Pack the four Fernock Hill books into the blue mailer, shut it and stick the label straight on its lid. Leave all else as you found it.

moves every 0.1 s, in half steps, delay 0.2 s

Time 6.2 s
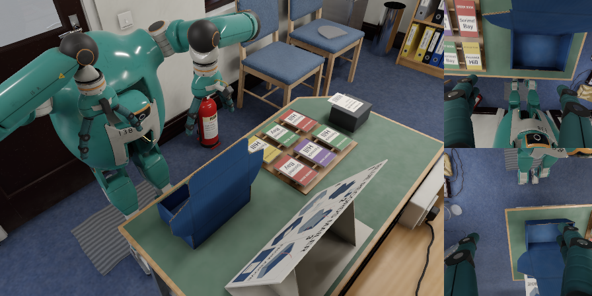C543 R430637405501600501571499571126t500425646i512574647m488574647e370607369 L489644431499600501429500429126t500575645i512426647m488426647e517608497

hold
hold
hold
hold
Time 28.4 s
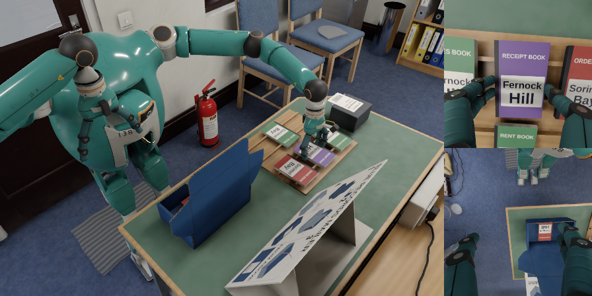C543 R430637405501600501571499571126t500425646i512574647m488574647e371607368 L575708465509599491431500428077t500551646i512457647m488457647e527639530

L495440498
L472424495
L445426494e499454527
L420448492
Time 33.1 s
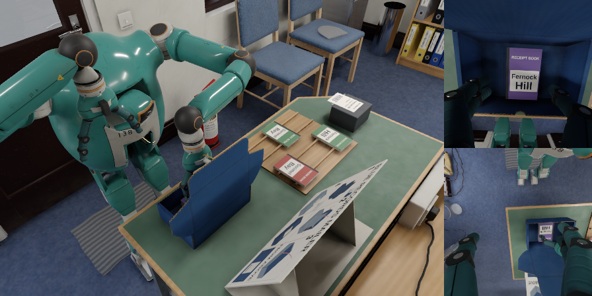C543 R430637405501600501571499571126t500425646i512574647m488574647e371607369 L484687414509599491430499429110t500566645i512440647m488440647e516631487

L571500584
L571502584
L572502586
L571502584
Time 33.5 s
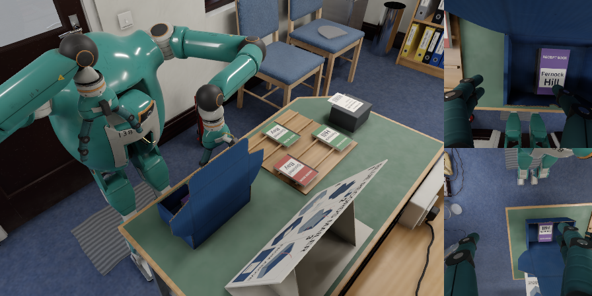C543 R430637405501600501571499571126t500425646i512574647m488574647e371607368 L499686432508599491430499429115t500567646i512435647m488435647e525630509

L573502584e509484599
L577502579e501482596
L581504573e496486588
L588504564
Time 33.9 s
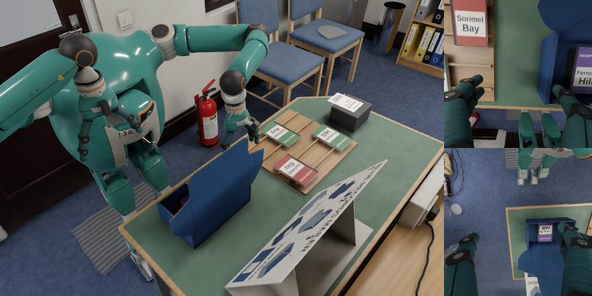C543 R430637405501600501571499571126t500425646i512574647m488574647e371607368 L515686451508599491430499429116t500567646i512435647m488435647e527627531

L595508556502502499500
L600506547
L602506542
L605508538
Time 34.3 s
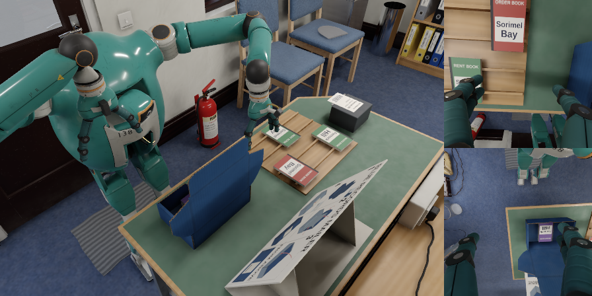C543 R430637405501600501571499571126t500425646i512574647m488574647e371607369 L534687464508599491429500430116t500567646i512435647m488435647e526626544

L604510536500502500500
L602508537
L602508537
L602508537501502497500
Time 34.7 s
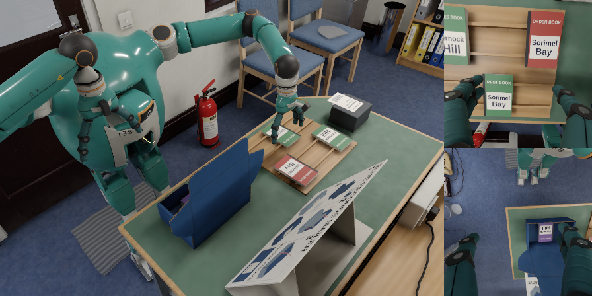C543 R430637405501600501571499571126t500425646i512574647m488574647e371607369 L557689472508599491428499430116t500567646i512435647m488435647e525627546

L601508535
L601508534
L598508533500502500500
L578506526
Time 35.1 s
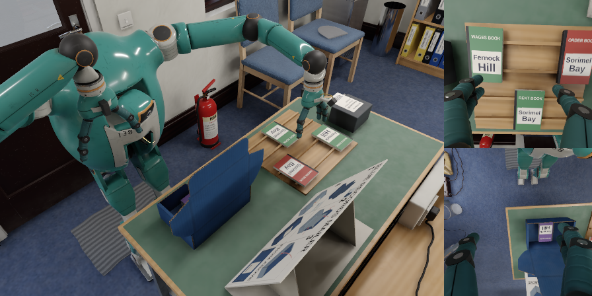C543 R430637405501600500571499571126t500425646i512574647m488574647e371607369 L579691480508599491428500431116t500567646i512435647m488435647e527631541

L555504519
L528500509
L510500502501500497500
hold
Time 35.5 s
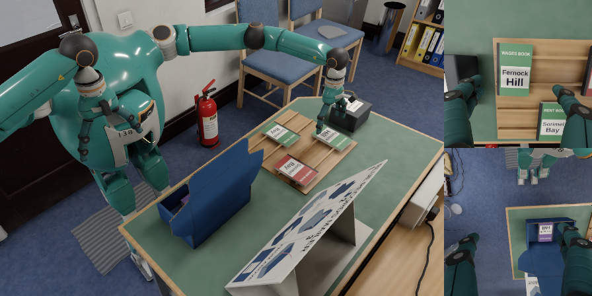C543 R430637405501600500571499571126t500425646i512574647m488574647e371607369 L594692485507599491427499432116t500567646i512435647m488435647e527633531

hold
L502522499t500494500i500503500m500503500
L505544498t500486500i500511500m500511500
L505558498t500488500i500511500
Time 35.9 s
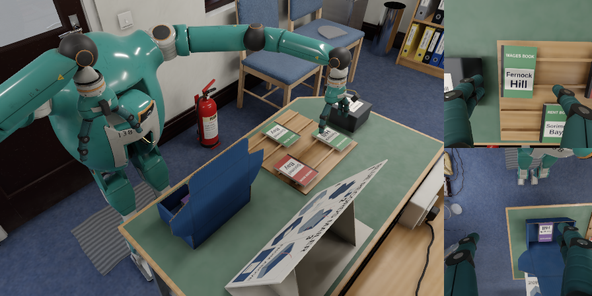C543 R430637405501600501571499571126t500425646i512574647m488574647e371607369 L595692485508599491427500432115t500567646i512435647m488435647e527634531

L506556499t500492500i500511500m500511500
L502548499t500496500i500511500m500511500
L500534500t500496500i500511500m500511500
L500518500t500495500i500504500m500504500
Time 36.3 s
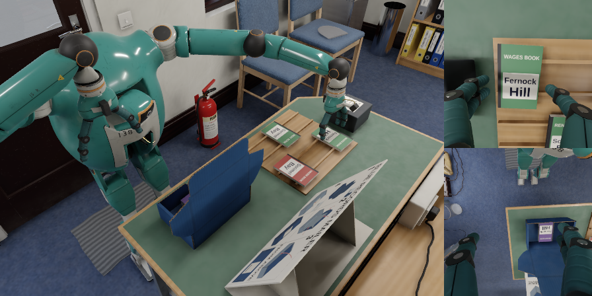C543 R430637405501600501571499571126t500425646i512574647m488574647e371607369 L596704485508599491427500431090t500554646i512447647m488447647e527639528

Lt500493500i500504500m500504500
Lt500501500i500502500m500502500
Lt500495500i500508499m500508499
R503502497500502500500 Lt500488500i500513499m500513499
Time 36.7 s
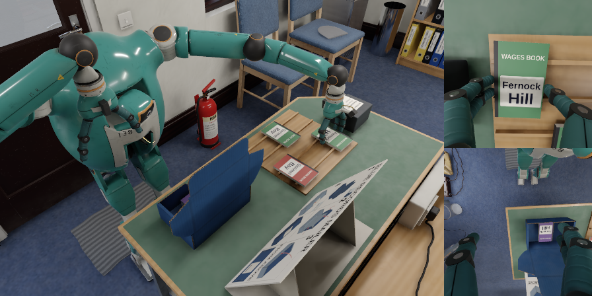C543 R430637405501600501571499571126t500425646i512574647m488574647e371607369 L596708485508599491427500432080t500551646i512454647m488454647e527641528

R514506487504514500500e494496501 Lt500485500i500513499
R524512476512528501500e490490502 L500496500t500480499i500516499m500515499
R531514471513534501500e488488503 L499470498m500515499
R533514470513534499500e492492501 L495440498
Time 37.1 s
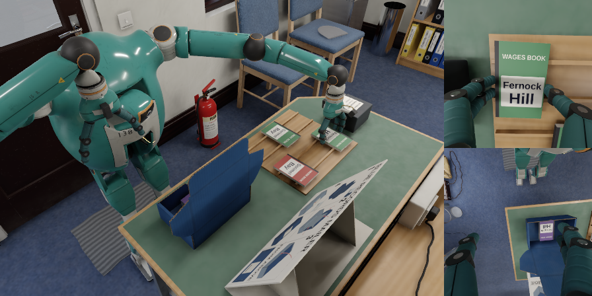C543 R433638403501600504578497563126t500425646i512574647m488574647e370606369 L596707485508599491427500432077t500551646i512457647m488457647e527640528

R531512471513534499500e496498500 L474422490
R531516471513534501500 L445432481
R531514471513534499500 L422452474500498500500e494460560
R533514470511534500500 L405476468
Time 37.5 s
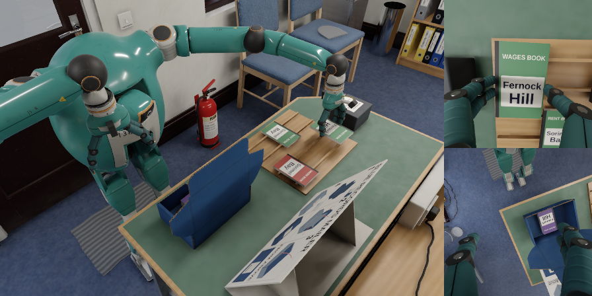C543 R440641396503599514591492541126t500425646i512574647m488574647e369606369 L590694483509599491427500432076t500550646i512457647m488457647e527633535

R531516471511534500500 L397490465
R531516471513536499500 L398492463
R531514471513534499500 L400492462498498501500
R531514471513534501500 L398492463
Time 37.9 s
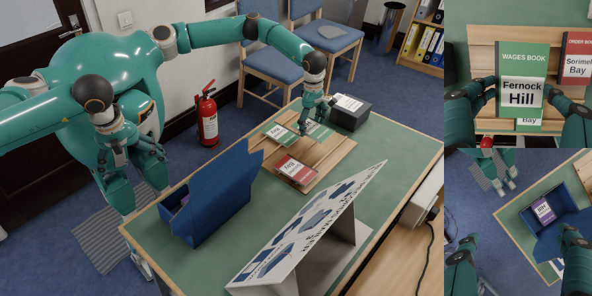C543 R447644390508597522598489515126t500425646i512574647m488574647e371609368 L569690476509599492428501431076t500550646i512457647m488457647e526628545

R531516471513534501500 L399492465499498503500
R531514471511534500500 L399490465
R533514470511534500500 L398492463
R531514471513534499500 L400492462501498502500
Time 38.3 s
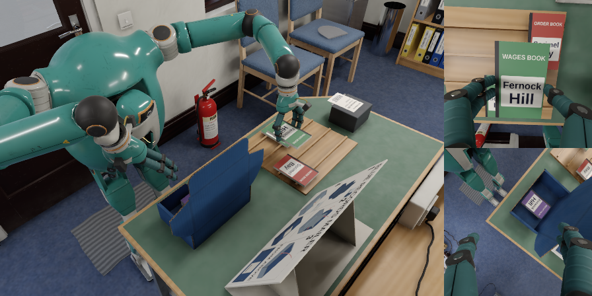C543 R453647384514595529599489488126t500425646i512574647m488574647e373612367 L547688468509599491429500430076t500550646i512457647m488457647e525626546

R531516471513536499500 L402494457
R531516471513536501500 L403494449e507500448
R531516471513534501500 L409496440e507502433
R531514471511534500500 L417498432
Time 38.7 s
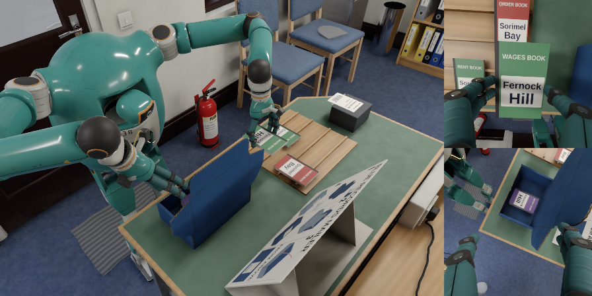C543 R460650378522592534592492462126t500425646i512574647m488574647e376615367 L525687459509599492430500429076t500550646i512457647m488457647e527627538

R531514471511534500500 L424500424
R531514471513534499500 L429502420
R530514473513532499500 L430502417498500501500
R526512475511530500500 L430502417
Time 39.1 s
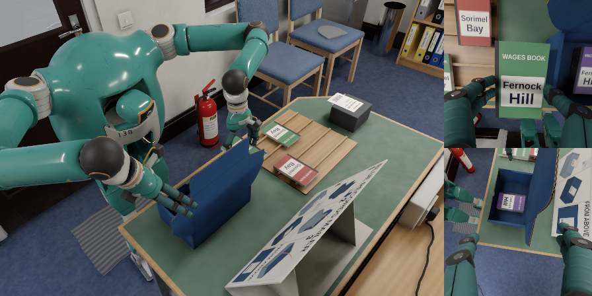C543 R467653371530588536580497440126t500425646i512574647m488574647e378618367 L509687443508599492430500429076t500550646i512457647m488457647e527629519

R516508486506518499500 L430500417
L430500417
R500500500 L431502419
L435502424
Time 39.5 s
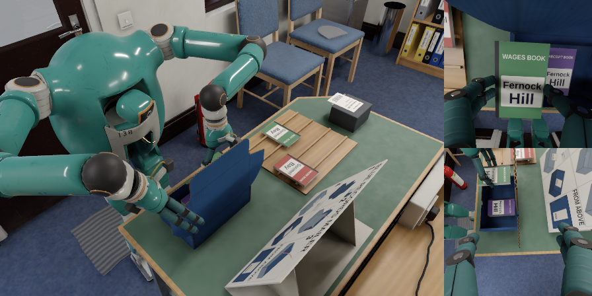C543 R471655368535586536571500429126t500425646i512574647m488574647e379619367 L493687426508599492430500429076t500550646i512457647m488457647e521631498

L447502436
L460500454
L479500477
hold
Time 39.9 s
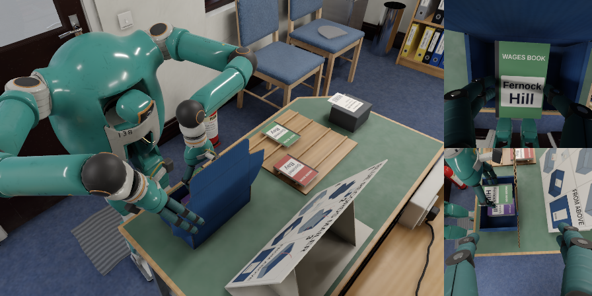C543 R471655368536586536571500429126t500425646i512574647m488574647e379619367 L482688412508599492430500429076t500550646i512457647m488457647e513632482

L500500500
hold
L500504500
L502524499
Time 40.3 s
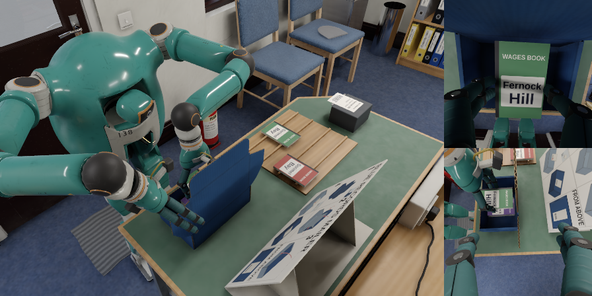C543 R471655368536586536571500429126t500425646i512574647m488574647e379619367 L481688411508599491430500429076t500550646i512457647m488457647e512632481

L502546499
L500560500
L500562500
L500554500
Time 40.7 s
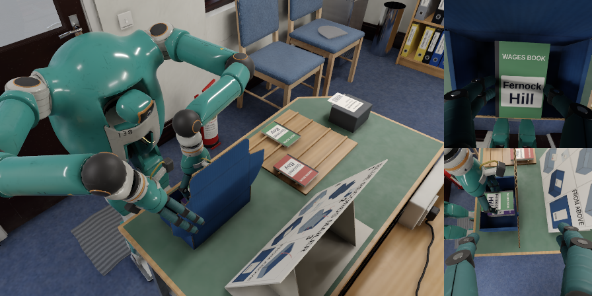C543 R471655368536586536571500429126t500425646i512574647m488574647e379619367 L481696411508599491430500429076t500550646i512457647m488457647e512636481

L500536500
L500518500
hold
hold
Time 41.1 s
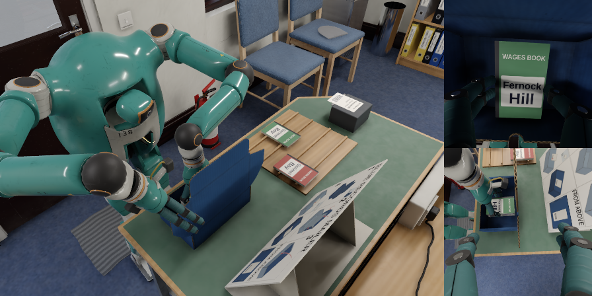C543 R471655368536586536571500429126t500425646i512574647m488574647e379619367 L481704411508599491430500429077t500550646i512457647m488457647e511641481

hold
Rt500508500i500492500m500492500 Lt500490500i500508500m500508500
Rt500512500i500488500m500488500 L500498500t500501500i500500501m500500501
Rt500511500i500489500m500489500 Lt500502500i500499500m500499500
Rt500508499i500490499m500490499 L500492500t500503500i500498500m500498500
Rt500507500i500489500m500489500 L500466500t500503500i500497500m500496500
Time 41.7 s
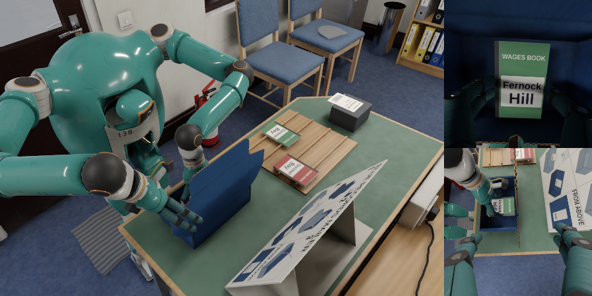C543 R471655368536586536571500429112t500435646i512564647m488564647e379619367 L481704411508599491430500429079t500552646i512455647m488455647e511641481

Rt500506500i500489500m500489500 L501436502t500506500i500491500m500491500
Rt500506500i500488500m500488500 L502416505t500503500
Rt500507500i500489500m500489500 L504412509501498502500t500500499
Rt500508500i500489500m500489500 L510428517502490504500t500498500
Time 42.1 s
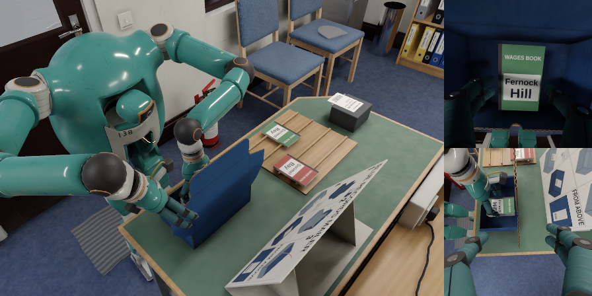C543 R471655368536586536571500429091t500443646i512551647m488551647e379619367 L481695411508599491430499429090t500557646i512450647m488449647e512634482

Rt500508500i500488500m500488500 L512448521501482508500
Rt500509500i500488500m500488500 L509472516501484506500
Rt500509500i500488500m500488500
Rt500509500i500489500m500489500 L500500500501500502500
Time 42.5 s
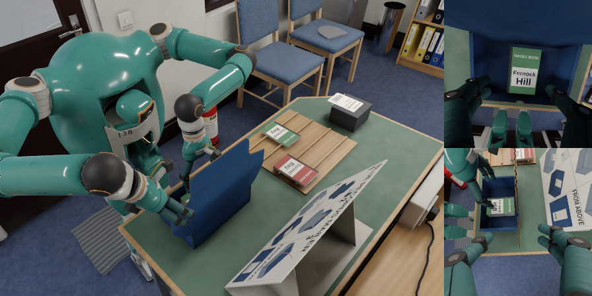C543 R471655368536586536571500429068t500452646i512537647m488537647e379619367 L483681415506600492436497423092t500555646i512446647m488446647e514629485

Rt500511500i500494500m500494500
Rt500512500i500495500m500495500 L500502500500500500500
Rt500512500
Rt500503499i500495499m500495499 L500500500
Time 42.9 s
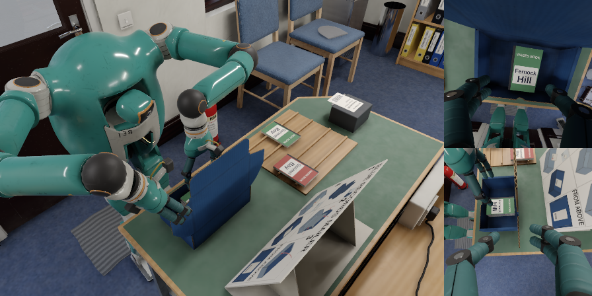C543 R471655368536586536571500429045t500464646i512526647m488526647e379619367 L483681415505600492437497423092t500555646i512446647m488446647e515629485

Rt500508497i500492498m500492498 L504494505499494503500t500493500i500505500m500505500
Rt500503500i500501500m500501500 L513480518500482509500t500487500i500511500m500511500
L520470535500470515500
Ri500504501m500504501 L525468541501466517500i500511500m500511500
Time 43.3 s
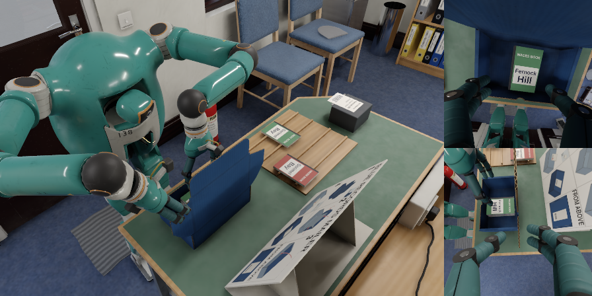C543 R471655368536586536571500429029t500474644i512520646m488520646e379619367 L484680416504600492440496420086t500552646i512449647m488449647e516628487

L526470543501466517500t500496500i500511500m500511500
L524470544499464518500t500497500i500512500m500512500
L523470542498466516500t500495500i500512500m500512500e522486558
L527468540500466515500t500489500i500512500m500512500
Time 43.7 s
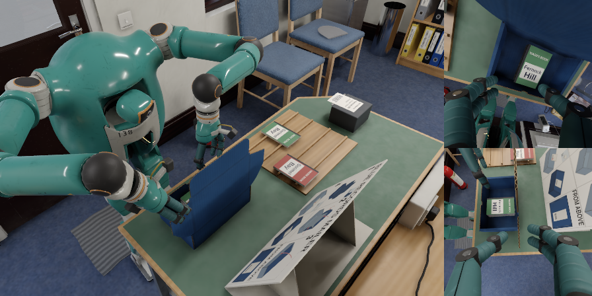C543 R471655368536586536571500429032t500475646i512524647m488524647e379619367 L489673424493599492462490408063t500542646i512462647m488462647e521627499

L528470538501466517500t500488500i500506500m500506500
L529474531501466517500t500488500i500505500m500505500
L530476524501466517500t500495499i500506499m500506499
L533478516501466517500t500498500i500502500m500502500
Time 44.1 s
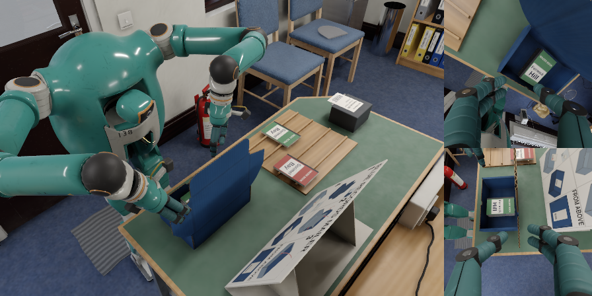C543 R471655368536586536571500429032t500475646i512524647m488524647e379619367 L494666433484598488489487402040t500531646i512474647m488474647e525625510

L536480508499466518500t500498500
L538484501499466518500
L539486494500464515500i500499500m500499500
L542488486500466515500
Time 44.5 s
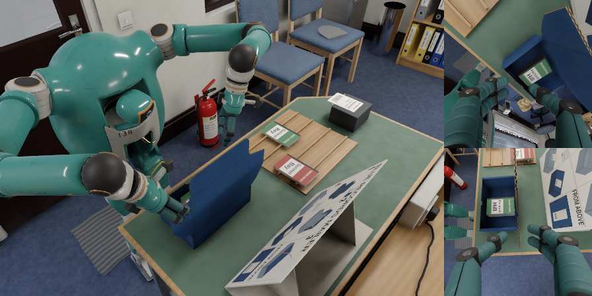C543 R471655368536586536571500429032t500475646i512524647m488524647e379619367 L501662435475595483516487402032t500526646i512477647m488477647e526625517

L544490480498466516500
L544492476499466518500
L545492473500466515500
L546494471500466515500
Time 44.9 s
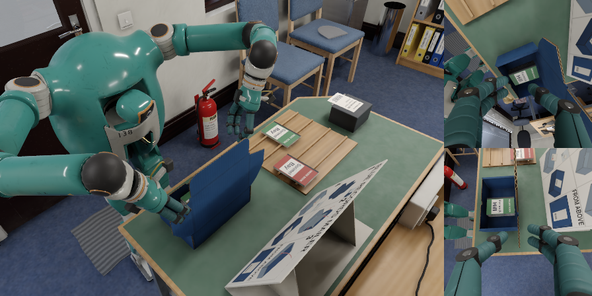C543 R471655368536586536571500429032t500475646i512524647m488524647e379619367 L510659432469592476542490410032t500525646i512476647m488476647e526625518

L546494471500466515500
L542494472500466515500
L534494478499474512500
L519496489498486505500
